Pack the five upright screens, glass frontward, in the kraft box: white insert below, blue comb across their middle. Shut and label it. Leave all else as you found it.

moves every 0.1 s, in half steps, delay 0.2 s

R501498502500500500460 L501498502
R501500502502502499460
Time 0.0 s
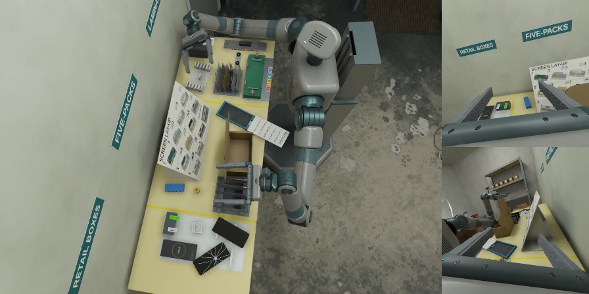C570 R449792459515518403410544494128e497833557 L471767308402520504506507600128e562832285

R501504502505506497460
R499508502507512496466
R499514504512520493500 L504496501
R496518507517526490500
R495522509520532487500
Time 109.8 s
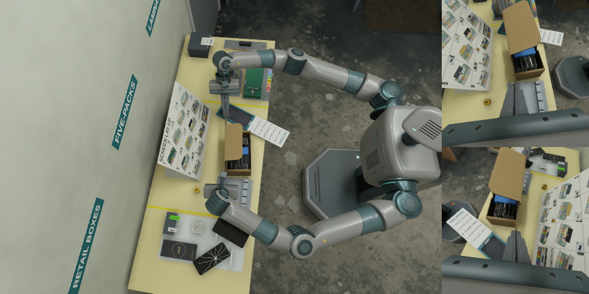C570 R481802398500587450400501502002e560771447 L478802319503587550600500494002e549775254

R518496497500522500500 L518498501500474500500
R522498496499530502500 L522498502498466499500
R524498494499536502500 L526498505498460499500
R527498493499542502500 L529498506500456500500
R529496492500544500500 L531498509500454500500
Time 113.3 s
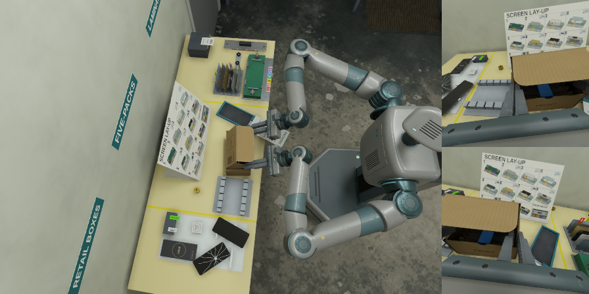C570 R503811380417555504505501600013e567775462 L501811336416555500499499600002e550778252

R535478500500494500500
R549470502500488500500
R565460504500480500500e532476542
R576456503501472498500e544470558
R570452501501462498500e558472573
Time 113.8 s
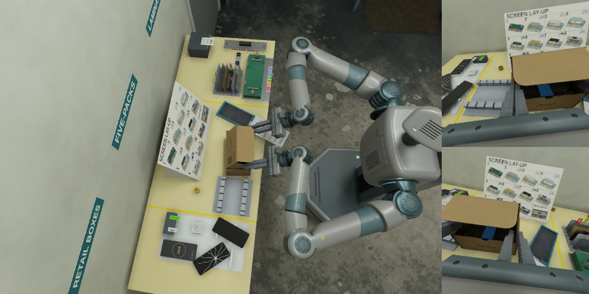C570 R508808380416555500501501600013e568774463 L501811336416554500499499600002e550779252

R555448495502456499500
R530444488502452499500
R506440479501452498500
R479438471501452498500
R458434465501452498500
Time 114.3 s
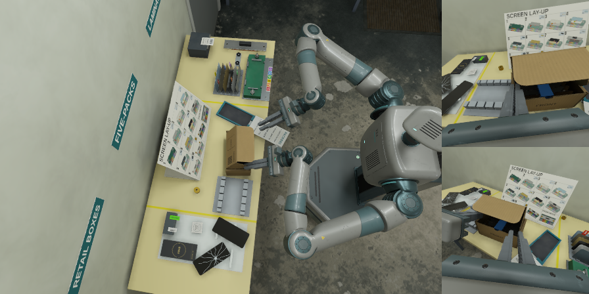C570 R519798379420556478473500596013e579769477 L501811336416554500499499600002e550779252

R446434462501450498500
R443436461501450498487e502486499
R440450462500450500500
R436464463500452500500
R430486468499452502500
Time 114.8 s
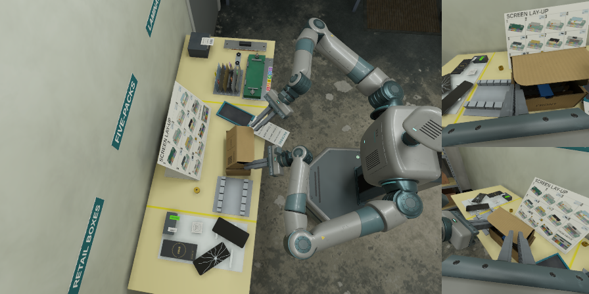C570 R510786372434558453442500581000e584766482 L501811336416554500499499600002e550779252

R428504469500452500500
R425520470500452500500
R427530471500452500500
R435536471499456502500
R448540471501462502500
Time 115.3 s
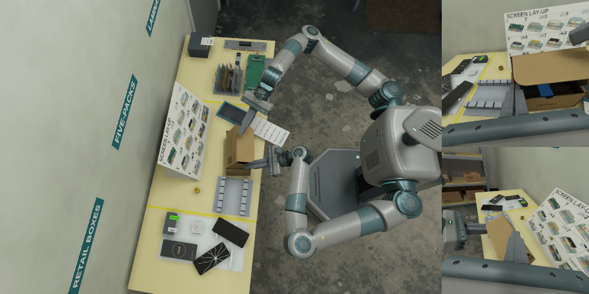C570 R495785366454559433418501557000e577770475 L501811336416554500499499600002e550779252

R466538472501472502500
R483534472502482501500
R496528476500490500500
R503520482
R505512489
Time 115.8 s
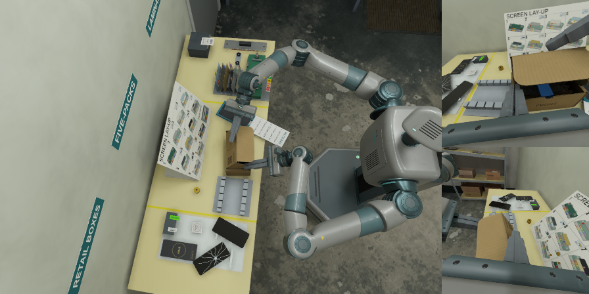C570 R486793360470559425407501537000e568779464 L501811336416554500499499600002e550779253

hold
hold
hold
L502498501501500498511
hold
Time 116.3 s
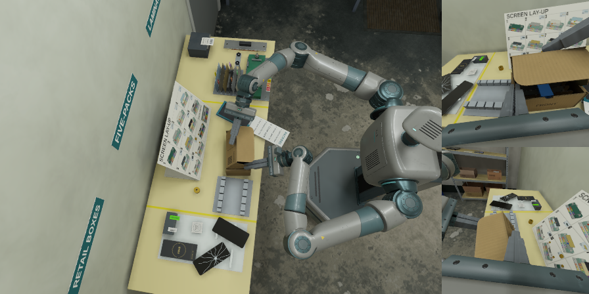C570 R487795359471559425407500536000e567781463 L501811336416554500499499600002e550779253

L502498501
hold
L504496499
L509492498e502484501
R502500499 L518486497500502500500e504474493
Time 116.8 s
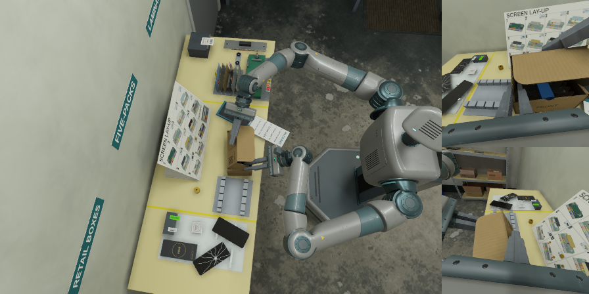C570 R487795359471559425407501536000e567781463 L501812336416555500499499600013e550779253

R503500497499500502500 L529478492500506500500e511456482
R503502497 L540472482500510500500e518458466
L551466469500518500500e531464434
R503502497 L557460454498526499500
L559456446499534498500
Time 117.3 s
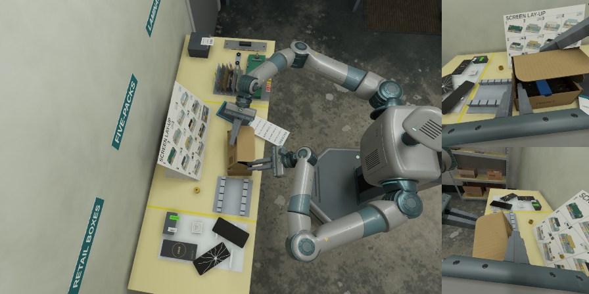C570 R487795358471559424407500536000e567781463 L506808335416554503503499600013e551773250

L558456444499540498500e576502366
L547456459499544498500e578510372
L537456481499546498487
L516454517501546498500
L501454548501546498500
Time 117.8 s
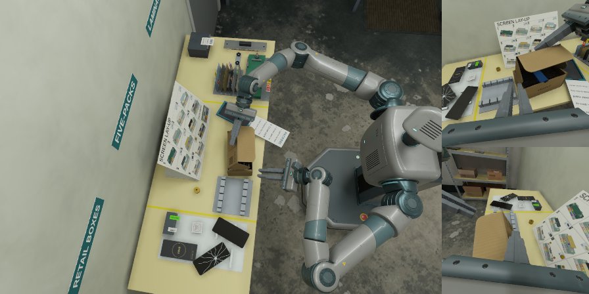C570 R487795358471559424407500536000e567781463 L517800325420556524528500596013e563770228

L481456576500546500500
L469460593498546499500e480492526
L460466603498546499500e470490541
L456472602501542498500
L459482592501536498500
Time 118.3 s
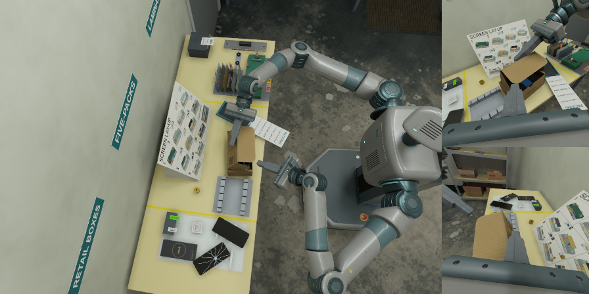C570 R487795358471559424407500536000e567781463 L515791337433557547558500582000e568769222

L464494577502528501500
L471504556502520501500
L479514538
L488522521500506500500
R502502501 L495530509
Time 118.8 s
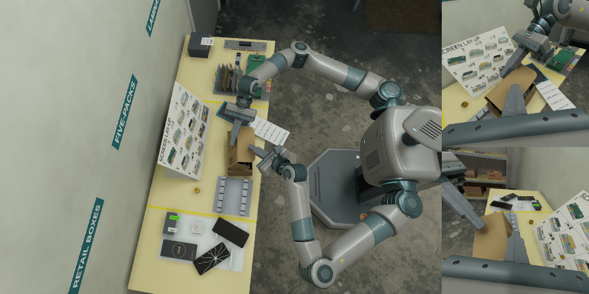C570 R487795358471559424407500536000e567781463 L507790354445558561574499567000e561769231

L497538503
R504502501 L498544499e499524496
R506504500 L496546501
R508504500 L496546501
R515506500 L496544501
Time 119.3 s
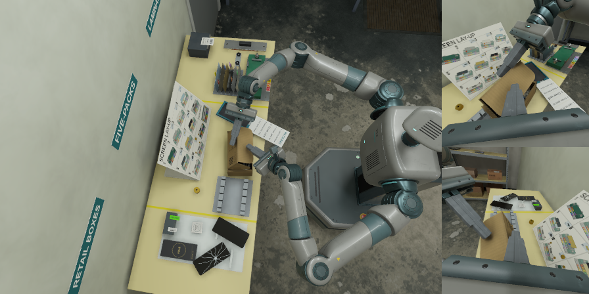C570 R487796358471559425407500536000e567781463 L505797355447558562575499566000e559773233

R518508501 L498542499
R521508500 L500538500
R519506499500498500500 L502528499
hold
L502510501
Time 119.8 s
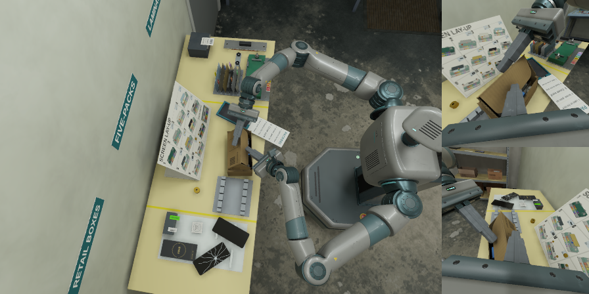C570 R490797358471559425407500536000e568782465 L504805355447558562575499566000e559778232

hold
hold
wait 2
R504498501 L504500501
R506500500 L506500500
R510502501 L510504501
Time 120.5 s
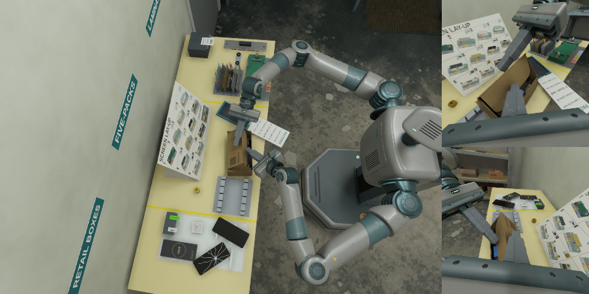C570 R491798358472559424406500535000e569782466 L505807355447558562575499566000e559780232

R515506500 L513508499499498502500
R519508499 L515514500
R519510499 L517516499
R519512499 L519518499
R517514499 L521518498
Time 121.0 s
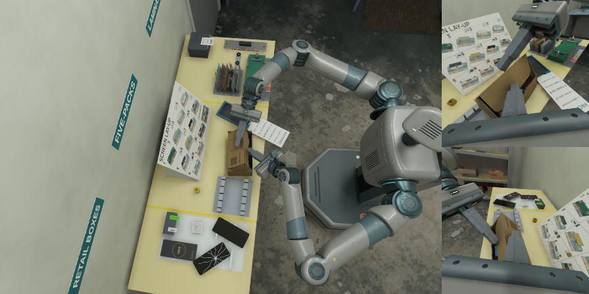C570 R493799358471559424406500535000e570783467 L507809355446557561575500566000e559781232

R516516501 L526510491
R516518501 L532498482e512498479
R518526501 L538482463e525484463
R521532500 L544468448
R521540500 L546460426502502501500
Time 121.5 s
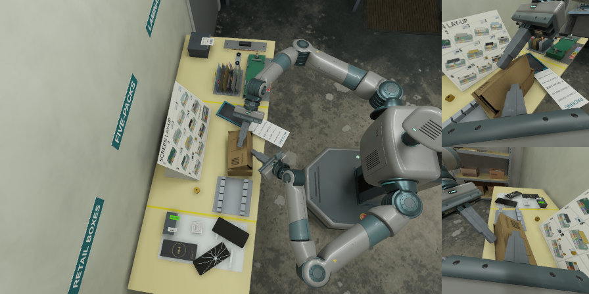C570 R496802358471559424406500535000e571784469 L511811354446557561575500566000e560783230

R516542501 L543454408
R515542500 L538454390502504501500
R510540501 L534456381501504502500e604486397
R508534500 L530458373503506503500e619488397
R506528502 L528460371
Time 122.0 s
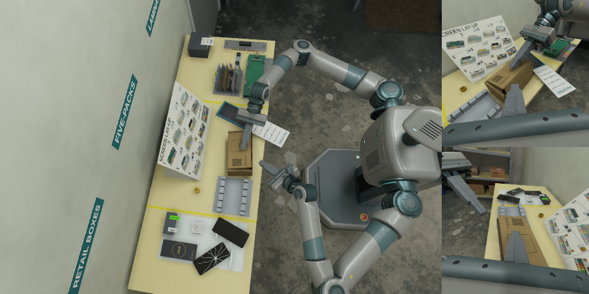C570 R500810358472559424406500535000e573788471 L520803336446556562576500566000e572779215

R504520499 L527460370503506503500
R504514501 L528460371503506503500
R502508501 L527460370503506503500
L527460370504504501500
L526460372503504503500
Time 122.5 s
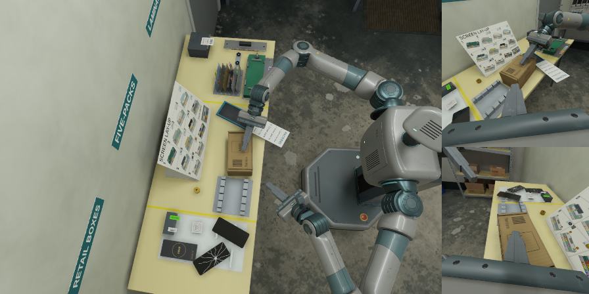C570 R500815358472559424406500535000e574791472 L525795309447554566578500563000e598779194

L527462375503504503500
L525464384503506503500
L523468398
L518474422
L513480446501502502500
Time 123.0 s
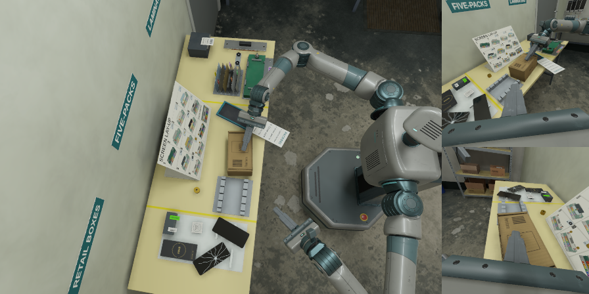C570 R500815358472559424406500535000e574792472 L530787283448551569580500560000e623781184

L507488469
L504494485
hold
hold
L502498501
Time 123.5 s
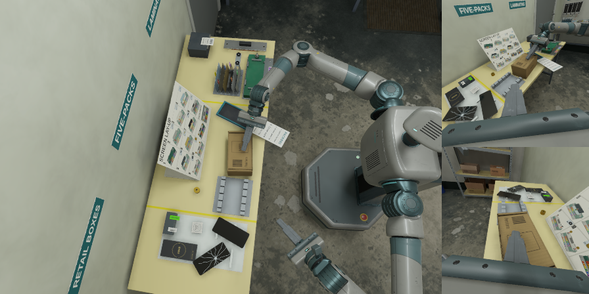C570 R500815358472559424406500535000e574792472 L532785274449550570581500559000e632782182

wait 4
L501498502
hold
hold
R503490503
R504480509
R504468522503500503500e509476513
R503462540507502506500
R500460565514504510500
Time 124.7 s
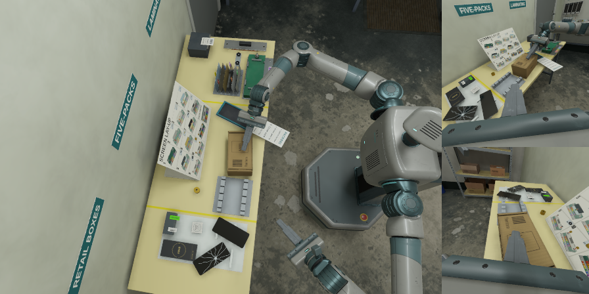C570 R500814358472559424406500535000e574791472 L532785273449550570581500559000e632782182

R498464589519506514500 L501496502
R493472612528508518500
R489482632533510522500
R486488644537512525500
R483492649538512526500e556466551
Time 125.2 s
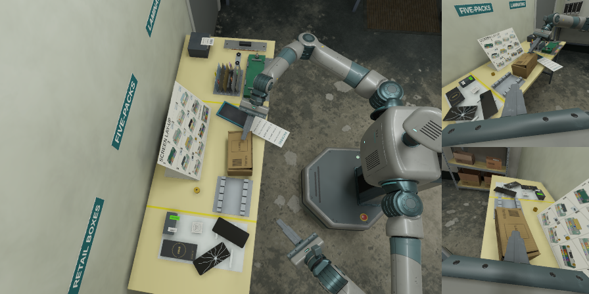C570 R500807371465564432408489537000e579784479 L532785273449550570581500559000e632782182

R484492649540512526500
R484492651540512526500
R484492651540512526500
R484492651540512526500
R484490651540512526500
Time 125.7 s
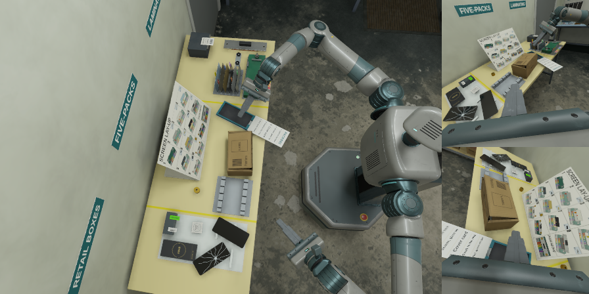C570 R496805401448571454415463538000e591777490 L532784274449550570581500559000e632782182

R484488651540512526500e556494537
R484486651537512525500e557496535
R483488649533512524500e555498532
R481488646526510518500
R478490643518506511500
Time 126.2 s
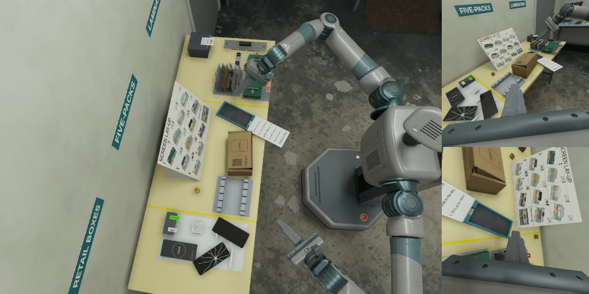C570 R492804432432570479428438531000e603776499 L532785274449550570581500559000e632782182

R475492640507502504500
R471496637498500499500
R468500634495500496500
R466506634
R465512631501502502500
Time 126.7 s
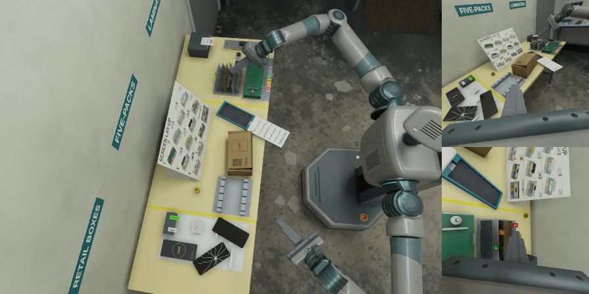C570 R487802462426566489433430526000e613777504 L532784274449550570581500559000e632782182

R464520633510504509524
R464528635519506514500e504514501
R462536635526508518500 Le496500501
R462536635529510521500
R462536633531510521500
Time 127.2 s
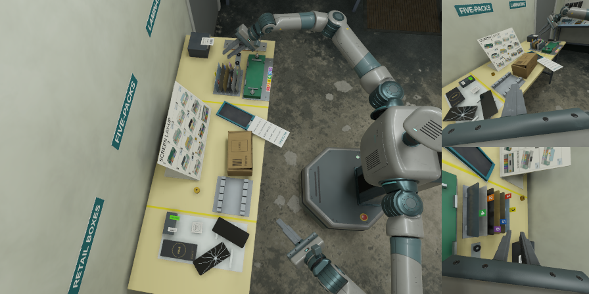C570 R480806489425565491435428525024e613780504 L532784274449550570581500559000e632782182

R467536624530510519500
R471532608526510518500
R476522583521508514500
R484516558516506511500
R490508535
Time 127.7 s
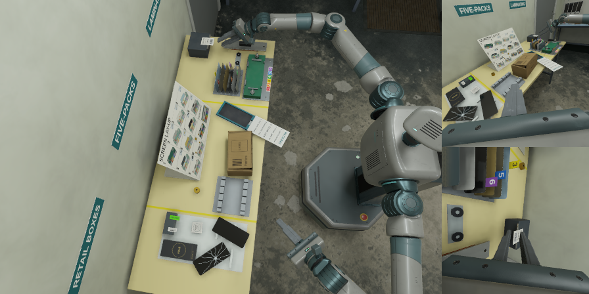C570 R472813515417555508447416513024e613784504 L532784274449550570581500559000e632782182

R495502517505502504500
hold
hold
hold
hold
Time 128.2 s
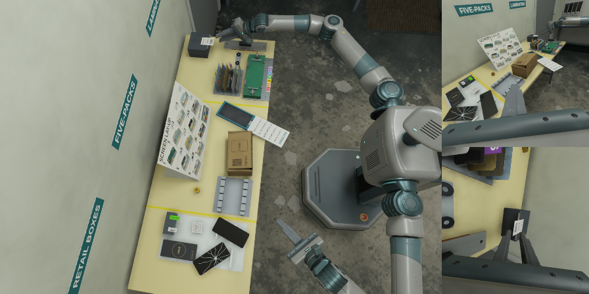C570 R469816523414550513451413508024e612786504 L532784274449550570581500559000e632782182

R502498499
hold
R503498497
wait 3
L499502512500502500500
L492506527
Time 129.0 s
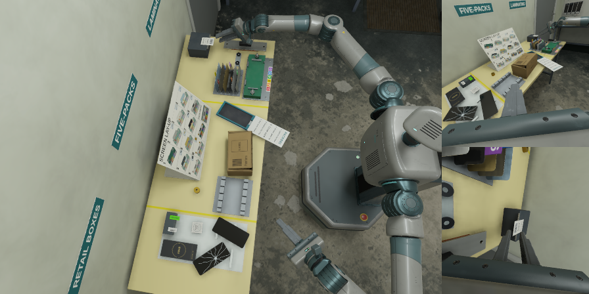C570 R469816523414550514451413508024e612786504 L532784274449550570581500559000e632782182

L485512552499504498500
L477516573
L471522594497506497500e409488526
L467526609496506499500
R502498501 L464528619496508499500
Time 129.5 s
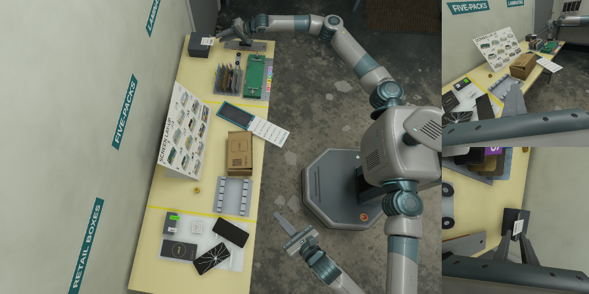C570 R469816523414550514451413508024e612786504 L529787282451551571582500558000e625782183

L463528623496508499500
L463528623
L462528624498506499500
L462528624498506499500e384490571
L462528624498508499500
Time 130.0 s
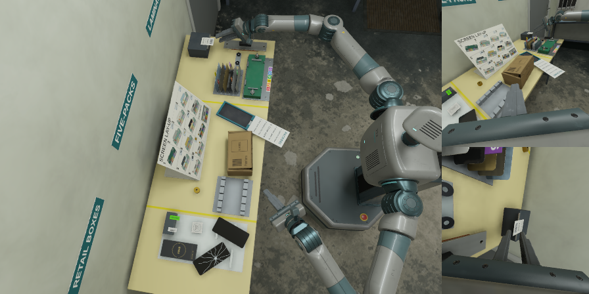C570 R469816523414550514451413508024e612786504 L521793307455554571585500553000e603779192

L463530623496508499500
L463528623497508497500
L463530623
L461528622498506499500e406500598
L465530615498506499500e417500595
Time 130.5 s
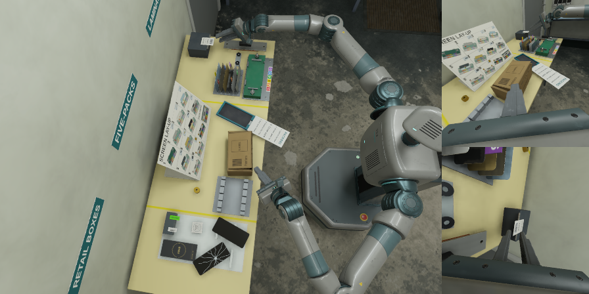C570 R469816523414550514451413508024e612786504 L512799333460556573588500548000e580778208

L471532602498506499500
L479532581498504499500
L487534561
L496534536500502500500
L501534517
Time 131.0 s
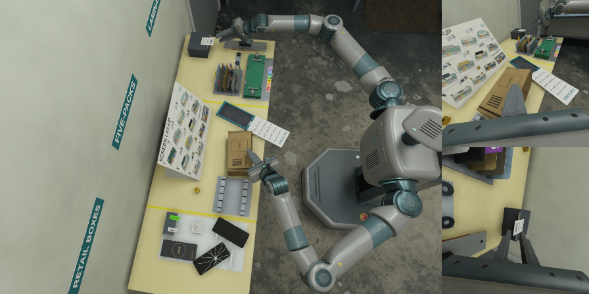C570 R469816523414550514451413508024e612786504 L506806354464558573589499545000e563778226

L505530505
L506526500
L506522500
L507520498
L505516497
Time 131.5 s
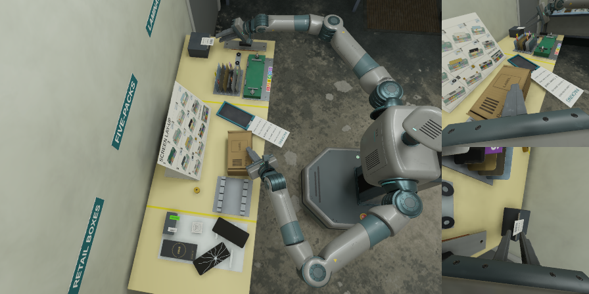C570 R469816523414550514451413508024e612786504 L506813358464558573590499544000e560782230

L505512497
L502508499
L502506499
hold
hold
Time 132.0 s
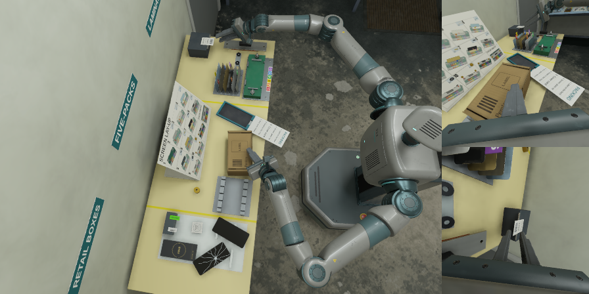C570 R469816523414550514451413508024e612786504 L506815358464557574590500544000e561784229

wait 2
L502504499
L502502499
L501500498
L501498498
hold
L502494499
L502492499
L502490499
